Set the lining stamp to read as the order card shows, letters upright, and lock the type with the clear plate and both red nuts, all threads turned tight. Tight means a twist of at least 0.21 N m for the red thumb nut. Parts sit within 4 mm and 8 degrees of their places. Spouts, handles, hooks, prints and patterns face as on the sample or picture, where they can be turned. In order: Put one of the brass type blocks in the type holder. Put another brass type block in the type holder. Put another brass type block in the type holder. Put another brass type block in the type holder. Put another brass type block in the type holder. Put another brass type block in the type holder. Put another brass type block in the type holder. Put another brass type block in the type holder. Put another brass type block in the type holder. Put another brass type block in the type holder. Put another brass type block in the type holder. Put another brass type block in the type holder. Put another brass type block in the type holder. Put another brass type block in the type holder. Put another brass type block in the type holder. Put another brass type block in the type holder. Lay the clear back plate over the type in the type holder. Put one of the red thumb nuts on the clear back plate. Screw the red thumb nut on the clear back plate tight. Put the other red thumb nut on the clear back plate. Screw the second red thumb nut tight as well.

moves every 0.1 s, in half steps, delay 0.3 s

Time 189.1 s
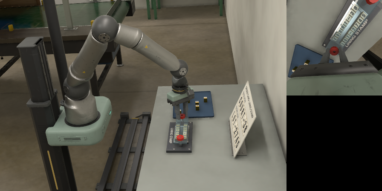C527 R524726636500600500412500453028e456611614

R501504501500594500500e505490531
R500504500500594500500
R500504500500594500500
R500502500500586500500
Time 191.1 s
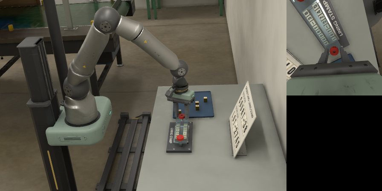C527 R524727636500600500410500543037e457607626

R499500501500400500500
R500500500500400500500
R501500501500400500500e498520458
R501500499500400500500
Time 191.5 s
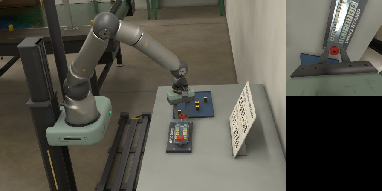C527 R523727636500600500405500467037e457610618

R499502499500400500500
R499502501500398500500e498528458
R500500500500400500500
R500500500500400500500e500530459
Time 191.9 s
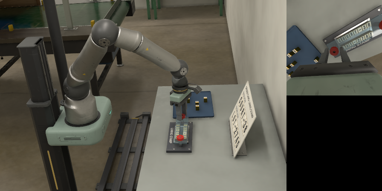C527 R524727636501600500455500410037e456614609

R501500501499400501500
R501500499499400501500e501534460
R500500500500400500500
R499502499500400500500
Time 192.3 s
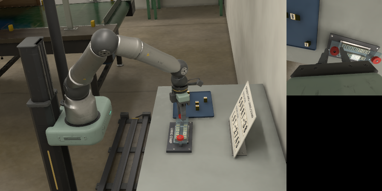C527 R523727636501600500532500405037e455620600

R499502501500400500500e500538465
R500500500500400500500
R500500500500400500500e502538468
R500500500500400500500
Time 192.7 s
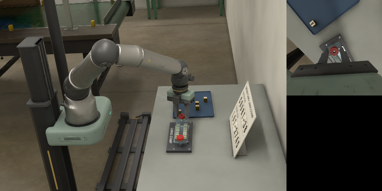C527 R523727636500600500589500455037e456627592

R500502500500400500500e502538473
R501500501500400500500
R500500500500398500500e502536479
R500500500500406500500
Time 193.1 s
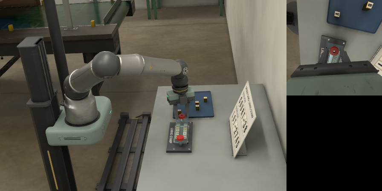C527 R524727636500600500598500521037e456636585

R500500500500442500500
R500500500
hold
hold
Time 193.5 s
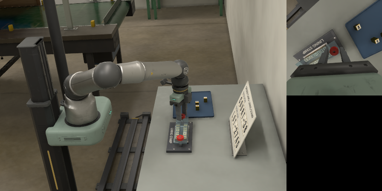C527 R524727636500600500552500585037e456644580

R500500500500546500463e500488506
R500500500500592500500
R500500500500606500500e497464523
R500500500500608500500
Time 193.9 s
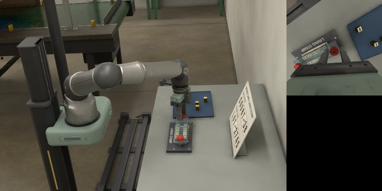C527 R524727636500600500549500587037e456644580

R500500500500608500500e498462527
R501500501500608500500
R501500501500608500500e499462531
R500500500500608500500
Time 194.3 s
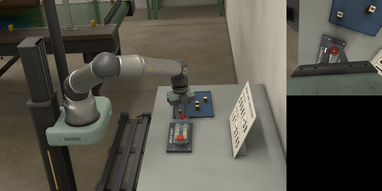C527 R524727636500600500598499519029e456636584

R500500500500608500500e500462535
R500500500500606500500
R500500500500606500500e500466538
R500500500500608500500
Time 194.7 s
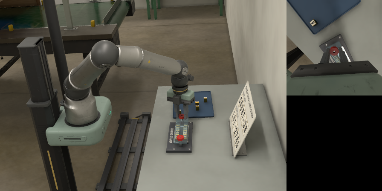C527 R524727636501600500580499439029e455628591

R500500500500608500500
R500500500500608500500e503472541
R500500500500608500500
R500500500500606500500
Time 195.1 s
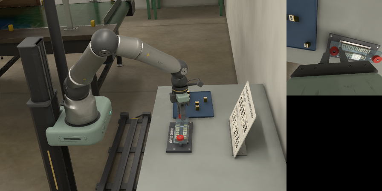C527 R523727636501600500519500402029e456620600

R500498500500606500500e502478540
R500498500500608500500
R500498500500608500500
R500498500500608500500e502484537
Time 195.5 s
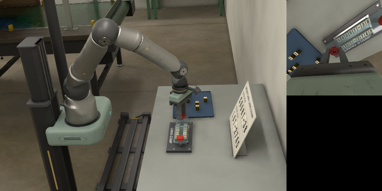C527 R523727636500600499433500426029e456613610

R500498500500608500500
R500498500500606500500
R500498500500606500500e502488534
R500498500500600500500
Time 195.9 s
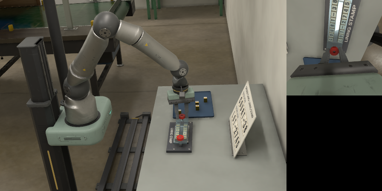C527 R524727636500600500400500501029e457609619

R500498500500562500500
hold
hold
hold
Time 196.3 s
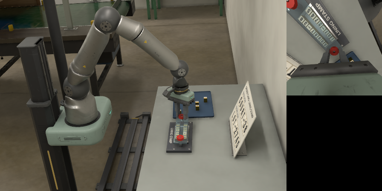C527 R524727636500600500428500569029e458607627

hold
hold
R500496500
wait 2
R501496501500536500500
R501496501500564500500e500494517
R501496501500544500500
R500496500500516500500
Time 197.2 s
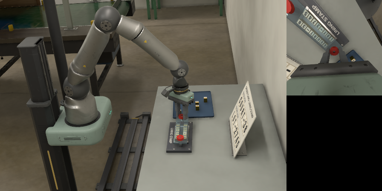C527 R524727636500600500430500571029e458607628

hold
hold
hold
hold
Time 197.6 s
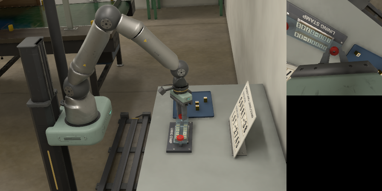C527 R524727636500600500456500590029e458606630

hold
R501494501
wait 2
R501494501501498499510
R501496501501488499508
R500496500500454500500
R499502499499420501500
R499502499500404500500e497510467
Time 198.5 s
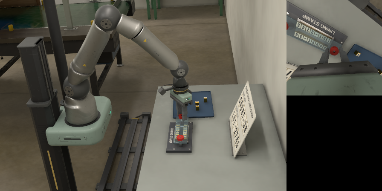C527 R524726636500600501454500589039e458606630

R500500500500400500500
R500500500500400500500e497510465
R499500501500400500500
R499500499500402500500e495514463
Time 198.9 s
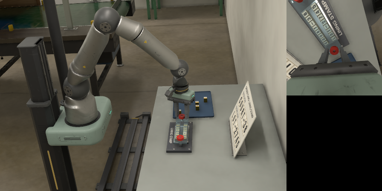C527 R524726636500600500411500546037e457607626

R500502500500400500500
R500502500500400500500
R499500501500402500500e498518460
R500500500500402500500
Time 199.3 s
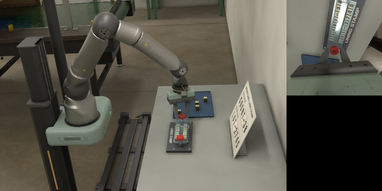C527 R524726636500600500404500471037e456610618

R501500499500400500500
R501500501500400500500e498526458
R500500500500402500500
R499500499500402500500e500530459
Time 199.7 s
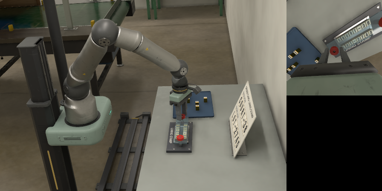C527 R524726636500600500452500412037e456614609

R499500501499400501500
R500502500500400500500e500534462
R501500501500402500500
R500500500500402500500e501536463
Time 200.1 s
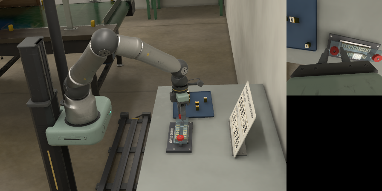C527 R524726636500600500527500404037e455619600

R500500500500400500500
R499500499500400500500e501538466
R500500500500400500500
R500502500500402500500e502538473
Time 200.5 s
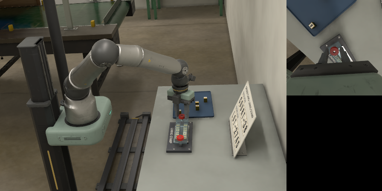C527 R524726636500600500586500449037e456627592

R500500500499402499500
R500500500499400499500e502536476
R500500500500408500500
R500502500500444500500
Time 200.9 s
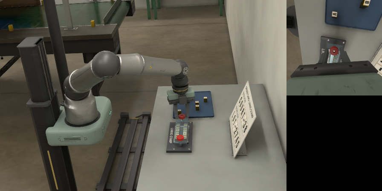C527 R524726636500600500597499524037e456635585

R500500500500480500500
hold
R500500500
hold
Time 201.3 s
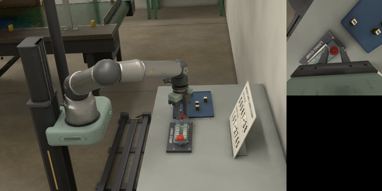C527 R524726636501600500571499570037e456642581

hold
R500502500
R500504500
hold
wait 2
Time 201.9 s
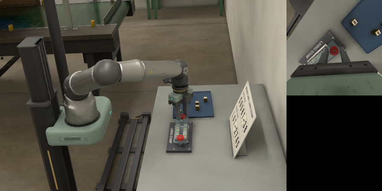C527 R524727636501600500571499571037e456642581

R500500500500546500463e501490507
R500500500500594500500
R501500501500608500500e499462525
R501500501500606500500
R501500501500608500500e499460531
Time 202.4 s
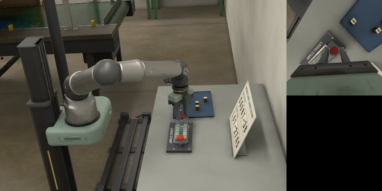C527 R524727636501600500574499567036e456641581

R501500501500608500500
R501500501500608500500e499462534
R501500501500608500500
R501500501500608500500e499464537
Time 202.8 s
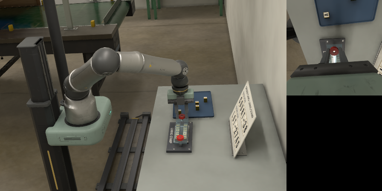C527 R524727636500600500598500481028e456632588

R501500501500608500500
R501500501500606500500e500466541
R501500501500608500500
R501498501500608500500e500470541
